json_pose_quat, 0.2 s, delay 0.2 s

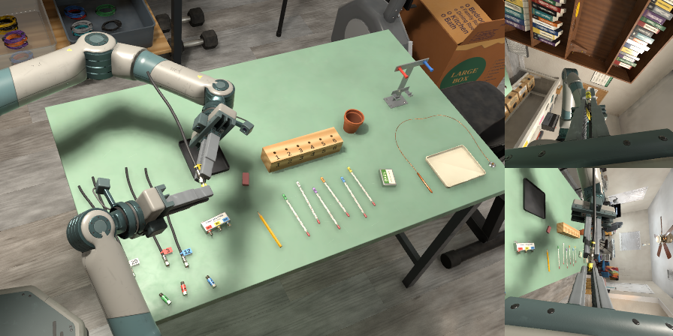R 622 -3 1109, 87 39 -32, 38 -11 92, 11. L 629 45 1110, -32 -94 8, 47 -8 88, 10. Camera 473 -627 2071, 22 56 -80, 97 -22 11
{"right": {"position": [0.622, -0.003, 1.109], "rotation": [0.252, 0.524, 0.619, 0.527], "gripper": 0.011}, "left": {"position": [0.629, 0.045, 1.110], "rotation": [0.675, 0.675, 0.055, -0.295], "gripper": 0.010}}

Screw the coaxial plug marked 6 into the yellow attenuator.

{"right": {"position": [0.621, -0.003, 1.109], "rotation": [0.250, 0.523, 0.623, 0.525], "gripper": 0.000}, "left": {"position": [0.630, 0.044, 1.117], "rotation": [0.599, 0.773, -0.170, -0.121], "gripper": 0.008}}
